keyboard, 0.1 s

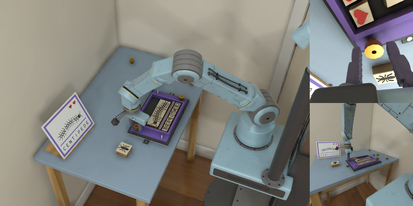R -96 1281 1116, 0 100 1, 83 0 -56, 36. Base. Camera 1331, 0 72 70, 100 0 0

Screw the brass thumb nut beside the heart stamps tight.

> a1 f1 s3 q12
